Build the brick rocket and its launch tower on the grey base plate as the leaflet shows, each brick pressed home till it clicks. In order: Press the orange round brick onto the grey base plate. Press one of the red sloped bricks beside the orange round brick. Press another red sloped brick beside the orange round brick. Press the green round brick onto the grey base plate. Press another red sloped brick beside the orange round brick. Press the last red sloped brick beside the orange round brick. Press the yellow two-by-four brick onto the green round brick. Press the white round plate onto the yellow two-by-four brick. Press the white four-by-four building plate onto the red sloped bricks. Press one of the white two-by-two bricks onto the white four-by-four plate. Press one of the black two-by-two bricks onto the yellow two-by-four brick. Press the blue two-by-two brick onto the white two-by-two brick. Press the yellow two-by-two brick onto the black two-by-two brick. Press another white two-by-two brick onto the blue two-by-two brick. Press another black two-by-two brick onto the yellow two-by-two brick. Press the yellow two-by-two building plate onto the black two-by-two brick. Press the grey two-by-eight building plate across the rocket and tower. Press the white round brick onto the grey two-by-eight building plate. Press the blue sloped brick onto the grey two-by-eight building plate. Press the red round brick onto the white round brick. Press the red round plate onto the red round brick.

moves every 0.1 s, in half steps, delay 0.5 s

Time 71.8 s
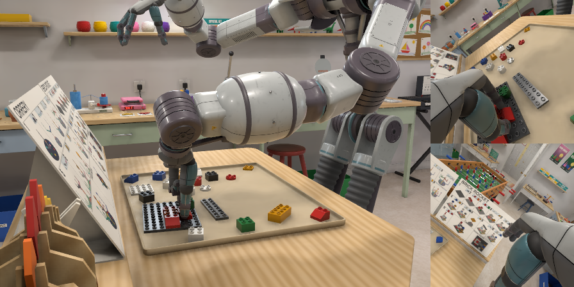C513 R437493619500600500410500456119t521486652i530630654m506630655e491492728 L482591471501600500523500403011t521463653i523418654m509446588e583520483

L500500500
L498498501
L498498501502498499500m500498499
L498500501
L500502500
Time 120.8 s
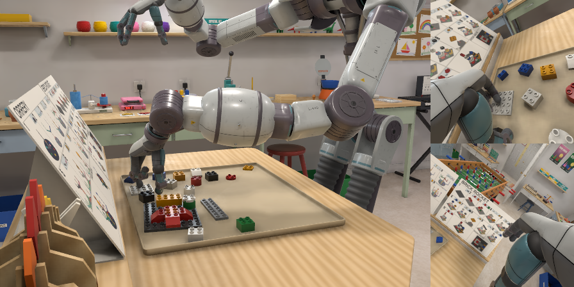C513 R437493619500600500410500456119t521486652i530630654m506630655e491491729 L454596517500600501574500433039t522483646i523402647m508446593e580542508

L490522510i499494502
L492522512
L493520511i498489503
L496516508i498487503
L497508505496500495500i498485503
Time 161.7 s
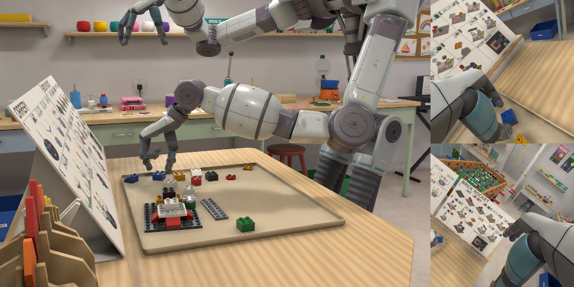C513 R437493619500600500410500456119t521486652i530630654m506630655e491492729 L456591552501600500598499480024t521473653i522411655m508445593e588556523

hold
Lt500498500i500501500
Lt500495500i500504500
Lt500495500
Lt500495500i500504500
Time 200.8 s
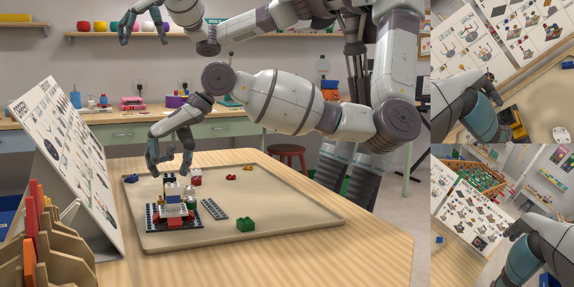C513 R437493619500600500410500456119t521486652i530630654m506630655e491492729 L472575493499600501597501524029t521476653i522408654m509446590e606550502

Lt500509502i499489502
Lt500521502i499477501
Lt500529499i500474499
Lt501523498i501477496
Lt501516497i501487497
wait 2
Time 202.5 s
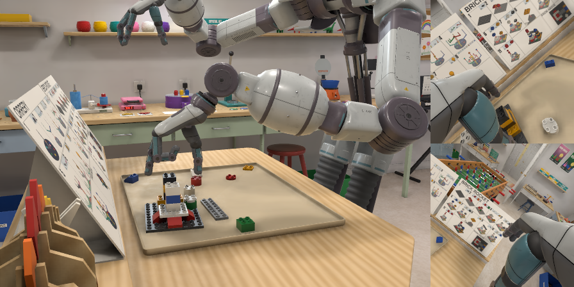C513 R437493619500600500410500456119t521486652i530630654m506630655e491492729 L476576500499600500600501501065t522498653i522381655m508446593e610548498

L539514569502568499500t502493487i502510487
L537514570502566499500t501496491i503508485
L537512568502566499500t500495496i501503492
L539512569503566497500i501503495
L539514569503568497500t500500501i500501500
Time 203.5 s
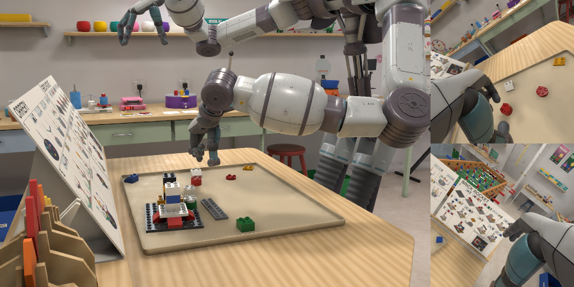C513 R437493619500600500410500456119t521486652i530630654m506630655e491492729 L494583534499600501542501409027t524474634i524408636m508446593e609542492

L542512567499568498500
L542512567499568498500
L541512565500566497500
L541514565500566497500e445482512
L541518562499566498500e438466497
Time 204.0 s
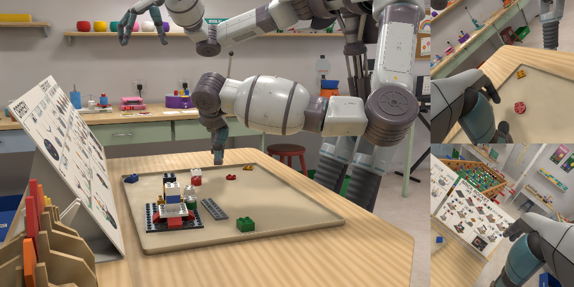C513 R437493619500600500410500456119t521486652i530630654m506630655e491492729 L505586551500600501485501401025t524473633i525410635m508445593e600542495

L536516556499562498500e433452491
L533518550500554497500e434454495
L524522535499540498500e453470502
L515528521499526498500
L506522511
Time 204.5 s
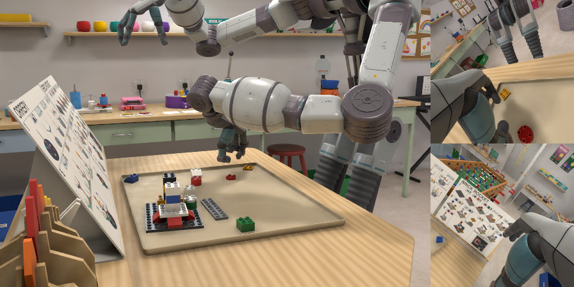C513 R437493619500600500410500456119t521486652i530630654m506630655e491491729 L515590568500600500433500426025t524473633i525411635m508446593e588539498

L501508504502504499500
hold
hold
hold
L500502500
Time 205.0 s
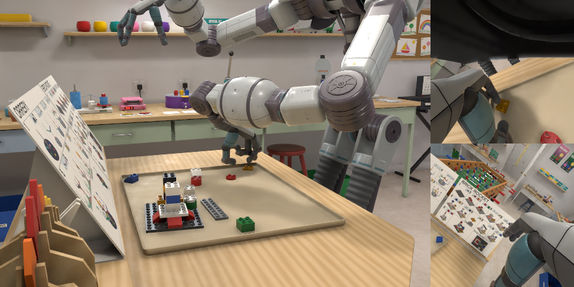C513 R437494619500600500410500456119t521486652i530630654m506630655e491492729 L521595576501600500414501450025t524473633i525411635m508446593e578533499

L500506500
L500512500
L500512500
L500510500
L499506498
L499504496
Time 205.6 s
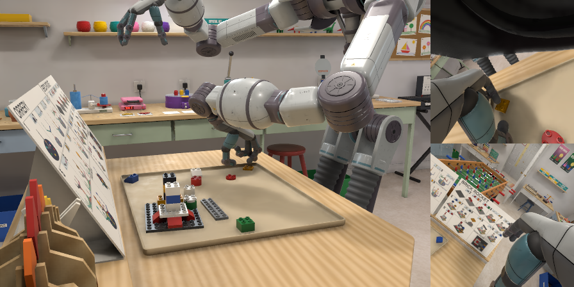C513 R437493619500600500410500456119t521486652i530630654m506630655e491492729 L521596576501600501413501450025t524473633i525411635m508446593e578533499

L498504491
L496502485
L492502478
L491500474i500499500
L492500471
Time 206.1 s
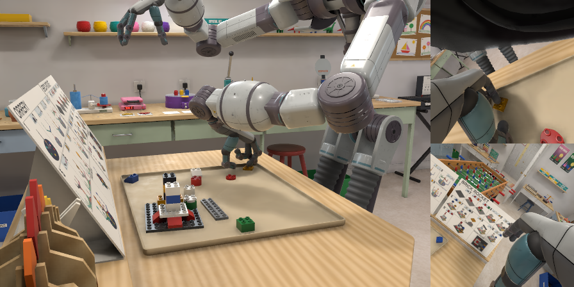C513 R437493619500600500410500456119t521486652i530630654m506630655e491491729 L521598576501600501413502450025t524473633i525411635m508446593e578534499

L493500472
L494500477
L494500484
L495500488
L498498494
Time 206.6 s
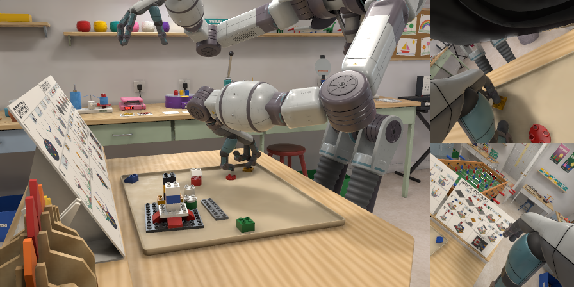C513 R437493619500600500410500456119t521486652i530630654m506630655e491492729 L519598570501600501413502450025t524473633i525410635m508446593e579533497

L500494497
L500488500e494488492
L500484500500498500500e492476484
L504484502500480500500e506476472
L512486505500458500500e533490471
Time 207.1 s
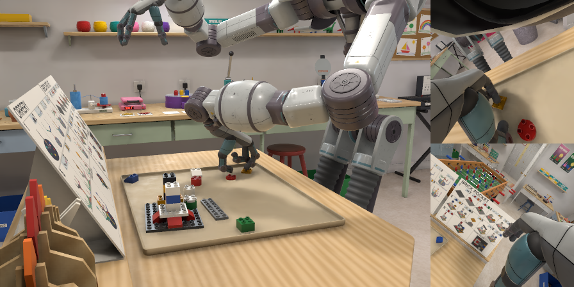C513 R437493619500600500410500456119t521486652i530630654m506630655e491492729 L518598566501600501413501450025t524473633i525410635m508446593e579532496

L518490509500446500500e551506471
L518488509501444502500e562514475
L518490509503444500500e571526483
L515488509503444500500e574524486
L516488510503444500500e571516483
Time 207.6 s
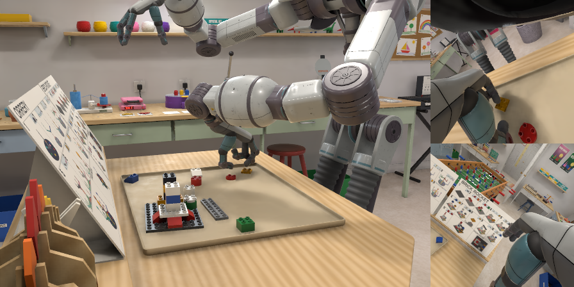C513 R437494619500600500410500456119t521486652i530630654m506630655e491492729 L519595567501600500421501439025t524473633i525410635m508446593e581528491

L516490510501448502500
L512494505500466500500
L506498501500486500500
hold
hold
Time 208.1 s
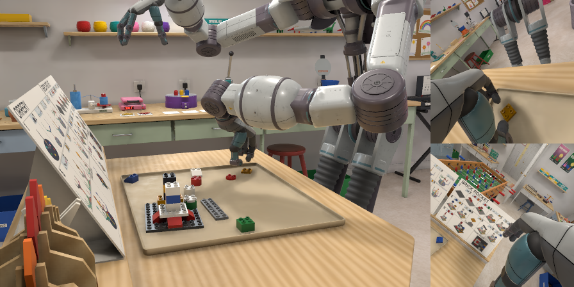C513 R437493619500600500410500456119t521486652i530630654m506630655e491491729 L523592569501600500459501409025t524473633i525410635m508446593e597532486

hold
L501510502501498502500
L504520502501494502500
L504532502
L501536502500498500500
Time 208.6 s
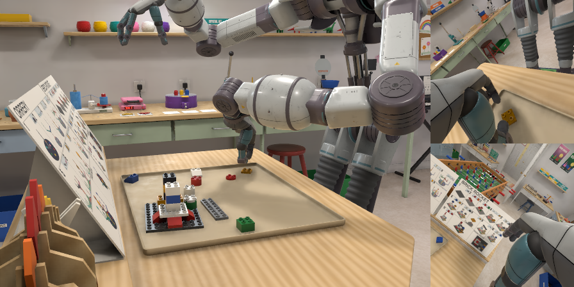C513 R437494619500600500410500456119t521486652i530630654m506630655e491492729 L524591570501600500474501404025t524473633i525410635m508446593e603533485

L498532501
L498522501
L498510501
L501506502
hold
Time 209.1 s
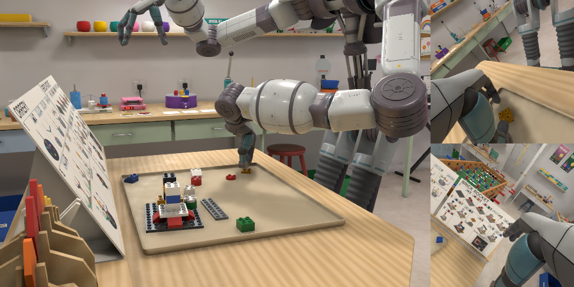C513 R437493619500600500410500456119t521486652i530630654m506630655e491492729 L525596570501600501476501403025t524473633i525410635m508446593e605535486

hold
Lt500498500i500502500
Lt500495500i500505500
hold
Li500505500
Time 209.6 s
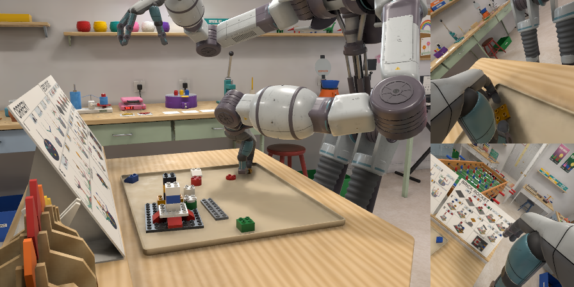C513 R437493619500600500410500456119t521486652i530630654m506630655e491492729 L525600570501600501476501403025t524473633i525410635m508446593e605536487

Li500505500
Lt500499500i500505500
Lt500498500i500505500
Lt500497500i500505500
Lt500496500i501505500
Lt501496498i501504498m500500499
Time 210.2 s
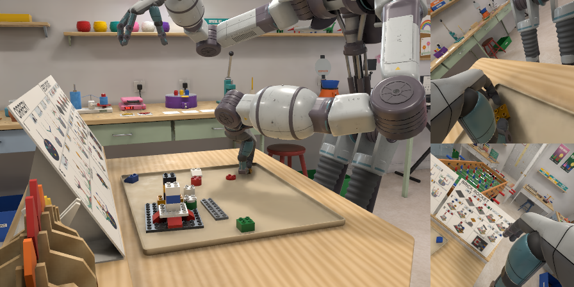C513 R437493619500600500410500456119t521486652i530630654m506630655e491492729 L525600570501600501476501403017t524468633i525416635m508446593e605536487

Lt501491496i502509495m500500496
Lt501486494i502514493
Lm500500496
Lt502485494i503516493m500500496
Lm500500496
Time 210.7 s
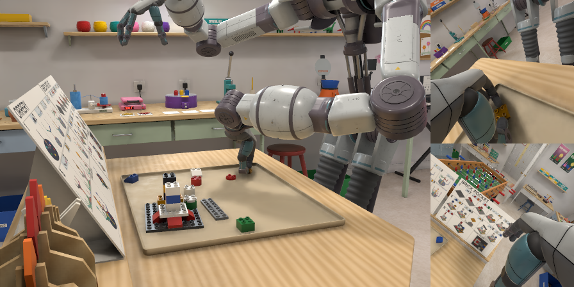C513 R437493619500600500410500456119t521486652i530630654m506630655e491492729 L525599570501600501476501403013t524467634i526421636m508446593e605536487

Lm501500496
hold
Lm500500496
L500496500
L500484500m500499497
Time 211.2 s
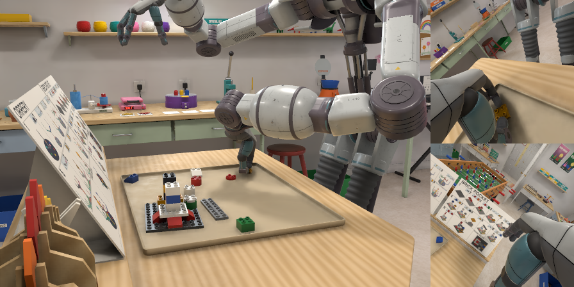C513 R437493619500600500410500456119t521486652i530630654m506630655e491492729 L525599570501600501476501403013t524466634i526421636m508446586e605536487

L494472492500494500500
L485464479500484500500
L474466462500470500500
L462472448500458500500
L452476436501450502500
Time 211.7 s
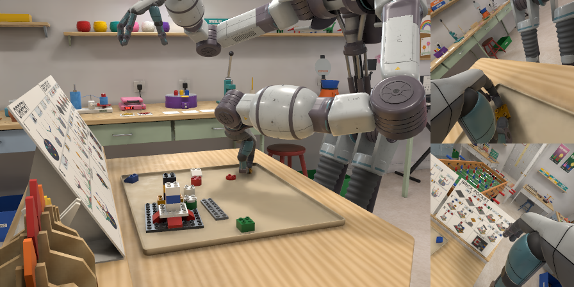C513 R437494619500600500410500456119t521486652i530630654m506630655e491492729 L525599570501600501476501403013t524466634i527421636m509445581e605535486

L446476425501444502500
L441476419500438500500
L440476417500436500500
L440476417500436503500e528480480
L441476416500436503500
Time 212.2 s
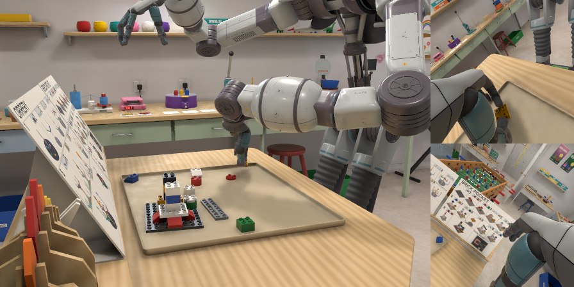C513 R437493619500600500410500456119t521486652i530630654m506630655e491492729 L519591562501600500499500400013t524466634i527421636m509444579e610532482

L440474415498436501500
L441476416498436501500
L440476415498436501500
L441476416498436501500
L441476416498436501500
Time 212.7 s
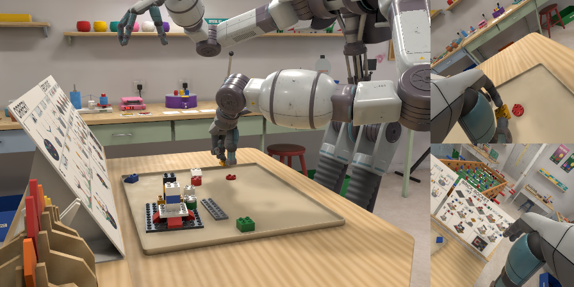C513 R437493619500600500410500456119t521486652i530630654m506630655e491491729 L504585542501600501551500414013t524466634i527421636m509444579e616527477

L443474415498438501500
L446476418498440501500
L449478425497442503500
L455484433497448503500
L460486442497454500500
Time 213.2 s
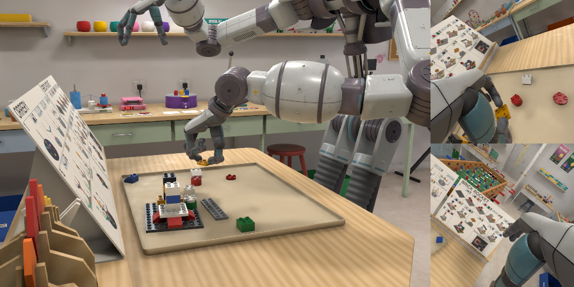C513 R437493619500600500410500456119t521486652i530630654m506630655e491492729 L489578520501600501589499454013t524466634i527421636m509444579e617526476

L467494450497462500500
L472506463497470500500
L481518474497480500500
L490520488498490501500
L497518497498496501500
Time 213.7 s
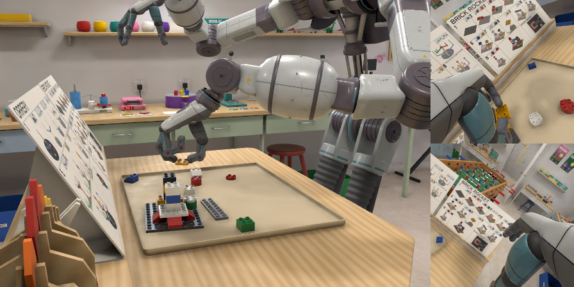C513 R437493619500600500410500456119t521486652i530630654m506630655e491492729 L476573501501600502600499501013t524466634i527421636m509444579e611529479

hold
hold
hold
hold
L498502501
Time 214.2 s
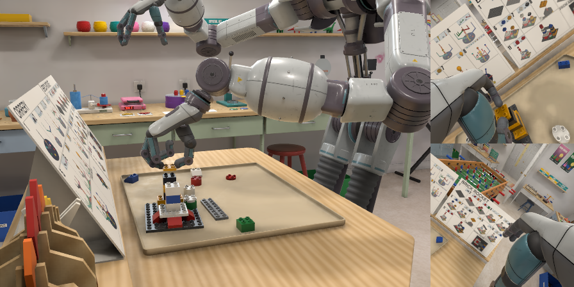C513 R437493619500600500410500456119t521486652i530630654m506630655e491492729 L471576493501600501598499521013t524466634i527421636m509444579e608531482

L498504501
L498506501
L498506501
L498504501
L500504500
hold
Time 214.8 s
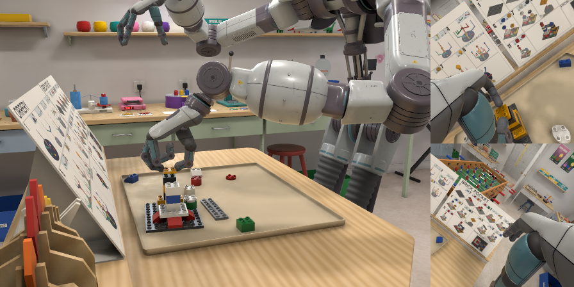C513 R437493619500600500410500456119t521486652i530630654m506630655e491492729 L471577493501600501598499521013t524466634i527421636m509444579e608531482

L500504500
L500504500
L500506500
L500510500
L500516500
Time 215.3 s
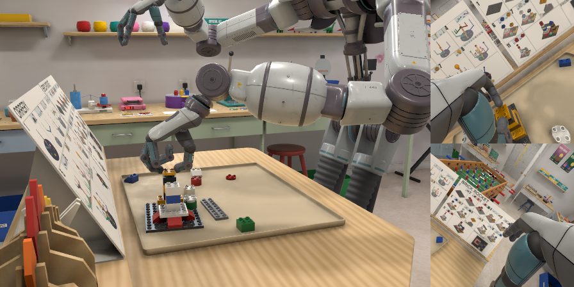C513 R437493619500600500410500456119t521486652i530630654m506630655e491492729 L471578494501600501598499521013t525466634i527421636m509444579e608532482

L500522500
L500528500
hold
hold
hold
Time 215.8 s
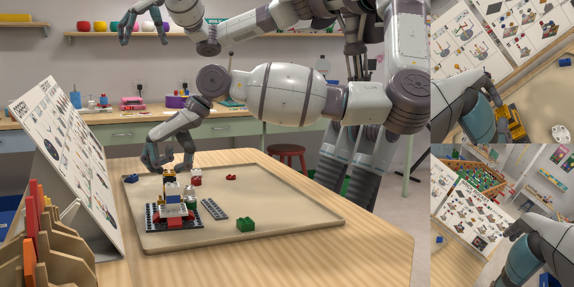C513 R437493619500600500410500456119t521486652i530630654m506630655e491491729 L471578494500600501598500521013t525467634i527421636m509444579e608532483

hold
hold
hold
hold
hold
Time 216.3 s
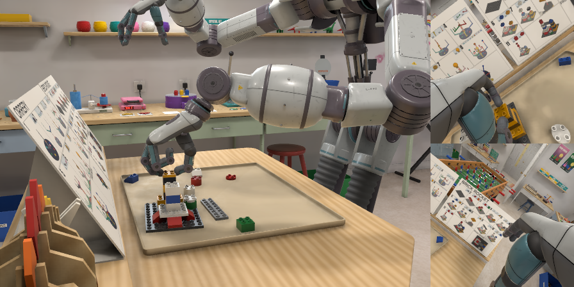C513 R438494619500600500410500456119t521486652i530630654m506630655e491492729 L471580494500600501598500521013t525466633i527421636m509444579e608532483

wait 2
L500508500
L500502500t500489496i501512495m500500499
L500500500t500496499i500504499
Lt500501500i501500500m500500501
Li501499500m500500501
Lt500502500
Li499499500
Lt500503500i499497500
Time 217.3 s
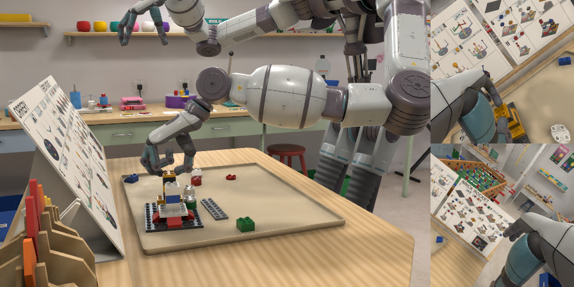C513 R437494619500600500410500456119t521486652i530630654m506630655e491492729 L471580494501600501598499521013t524466634i526421636m509444579e608533483

Lt500505500i499492499m500501504
Lt500503500i499493499m500500507
Li499497499m500500507
L501498502i499499500m500500507
L501488502t500501500i500498500m500501506
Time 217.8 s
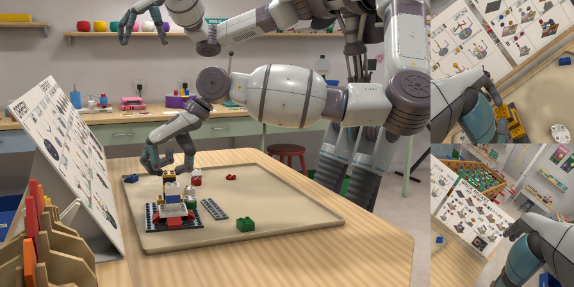C513 R437493619500600500410500456119t521486652i530630654m506630655e491491729 L471579494501600501598499521016t524468634i526419636m509444580e608532483

L504476499500498500500i500498500
L514466499500492500500
L533466499500482500500e524492488
L558480499500468500500m499500501
L580500499500456500500
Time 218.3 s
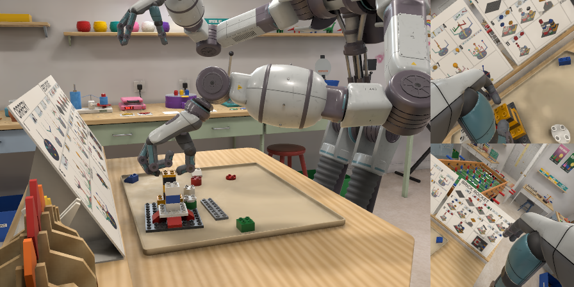C513 R437493619500600500410500456119t521486652i530630654m506630655e491491729 L471579494500600501598499521023t524472633i525412635m509445589e608532483

L585534500500452500500
L578560498499456498500
L568572498500462497500
L558572499500468497500
L547564500499472498500e535526520
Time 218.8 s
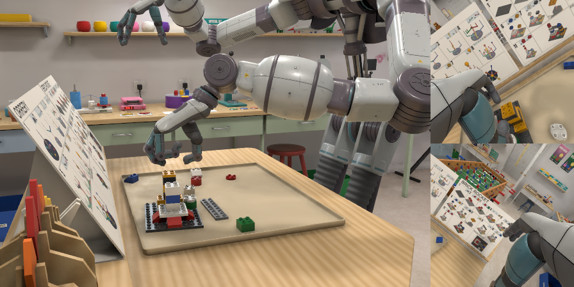C513 R437493619500600500410500456119t521486652i530630654m506630655e491491729 L479572494500600501593500537024t524473633i525410635m508446593e617533481

L542556501499476498500
L534542501499480498500
L528534500499484498500
L516520500
hold
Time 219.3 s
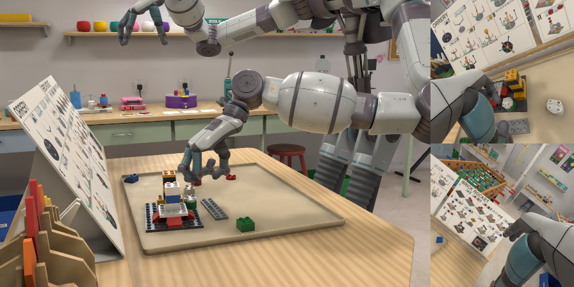C513 R437493619500600500410500456119t521486652i530630654m506630655e491492729 L497587493500600501575499566025t524473633i525410635m508446593e630541487

L499500498500500500500
hold
hold
L500506500
L500510500
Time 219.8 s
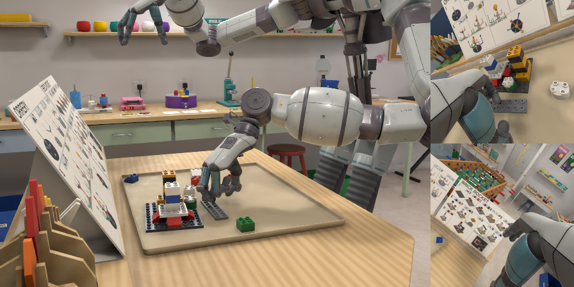C513 R437493619500600500410500456119t521486652i530630654m506630655e491492729 L504595493501600500566500575025t524473633i525410635m508446593e634544490

L500514500
L500512500
L500512500
L503508500
L506504498
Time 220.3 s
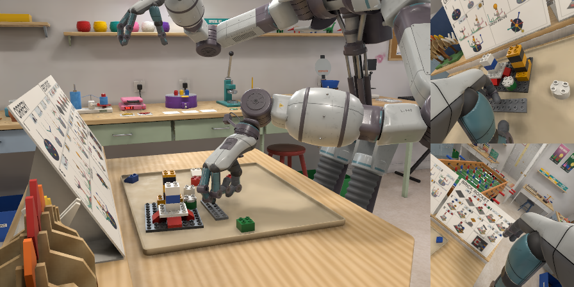C513 R437493619500600500410500456119t521486652i530630654m506630655e491492729 L504596493501600500566499575025t524473633i525410635m508446593e634544490

L510504497
L516504492
L522504489
L525502487
L524502488i499500501
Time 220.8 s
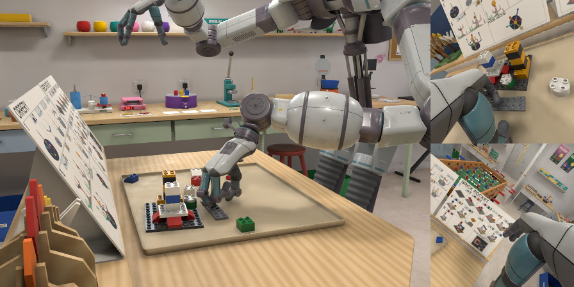C513 R437493619500600500410500456119t521486652i530630654m506630655e491492729 L504598493500600500566500575024t524473633i525411635m508446593e634545491

L520502489
L515502493
L507500496
L503496500
L500490500
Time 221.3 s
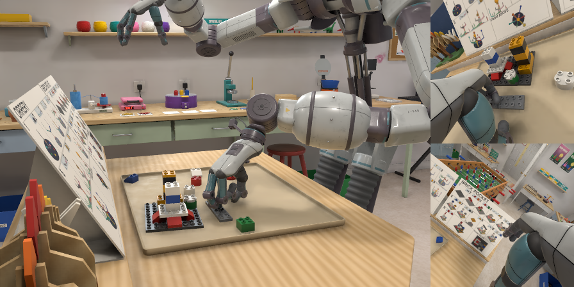C513 R437493619500600500410500456119t521486652i530630654m506630655e491492729 L509598491500600500566500575024t524473633i525410635m508446593e640543489

L497482500500502500500
L491480492500520500500e502472475
L484482487500538500500i500500499e507456458
L482484481500548500500e508446452
L483488483502550499500
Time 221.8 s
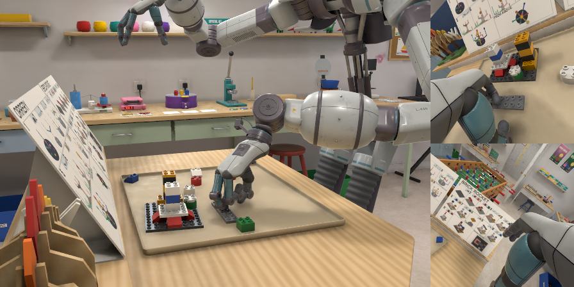C513 R437493619500600500410500456119t521486652i530630654m506630655e491492729 L512598490501600500566499575024t524473633i525410636m508446593e642542488

L480482482501550502500
L482486484501546502500
L490492490501530502500
L495494494
hold
